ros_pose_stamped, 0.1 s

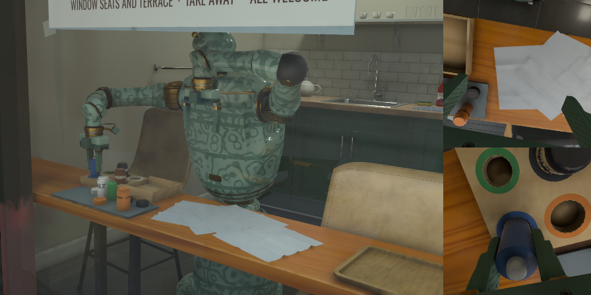R 471 -319 60, -1 -1 -100, 0 100 -1, 34. L 394 120 254, 0 0 -100, 0 100 0, 110. Base. Camera 1525 1072 474, -78 -60 -19, -61 79 4
right_pose: {position: {x: 0.4706, y: -0.3190, z: 0.0597}, orientation: {x: -0.001, y: -1.000, z: 0.003, w: 0.003}}
right_gripper: {position: 0.0338}
left_pose: {position: {x: 0.3940, y: 0.1197, z: 0.2543}, orientation: {x: 0.000, y: -1.000, z: 0.000, w: 0.000}}
left_gripper: {position: 0.1100}
base: {forward: 0.0000, left: 0.0000, turn_left: 0.000}

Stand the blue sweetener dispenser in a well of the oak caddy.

right_pose: {position: {x: 0.4711, y: -0.3191, z: 0.0511}, orientation: {x: -0.001, y: -1.000, z: 0.003, w: 0.002}}
right_gripper: {position: 0.0241}
left_pose: {position: {x: 0.3941, y: 0.1198, z: 0.2542}, orientation: {x: 0.000, y: -1.000, z: 0.000, w: 0.000}}
base: {forward: 0.0002, left: 0.0002, turn_left: 0.000}
